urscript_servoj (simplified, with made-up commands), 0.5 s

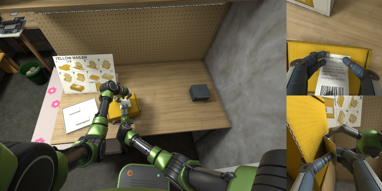R joints -56 10 62 -39 -49 65, 516 158 110, 97 17 -18, 17 6 98, 0, tips 0 -9 144, 12 7 147, -12 8 146. L joints 2 12 75 37 -68 97, 592 185 89, 15 7 -99, 36 -93 -1, 40, tips 0 29 146, 12 -28 147, -12 -27 147. Torso joints 784. Base. Camera 97 5 975, 52 4 -86, 7 -100 0
right: servoj([-0.9781, 0.1744, 1.0745, -0.6721, -0.8615, 1.1315])
right: rq_move(255)
right: set_thumb([0.000, -0.009, 0.144])
right: set_index([0.012, 0.007, 0.147])
right: set_middle([-0.012, 0.008, 0.146])
left: servoj([0.0325, 0.2054, 1.3071, 0.6444, -1.1856, 1.6962])
left: rq_move(175)
left: set_thumb([0.000, 0.029, 0.146])
left: set_index([0.012, -0.028, 0.147])
left: set_middle([-0.012, -0.027, 0.147])
set_torso([0.784])
set_base([0.000, 0.000, 0.0000])

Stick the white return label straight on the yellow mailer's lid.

right: servoj([-0.9789, 0.1775, 1.0594, -0.6889, -0.8507, 1.1525])
right: rq_move(169)
right: set_thumb([0.000, -0.038, 0.145])
right: set_index([0.012, 0.023, 0.147])
right: set_middle([-0.012, 0.024, 0.146])
left: servoj([0.0385, 0.2070, 1.2856, 0.6623, -1.1708, 1.6727])
left: rq_move(173)
left: set_middle([-0.012, -0.030, 0.149])
set_torso([0.783])
set_base([0.000, 0.000, -0.0004])
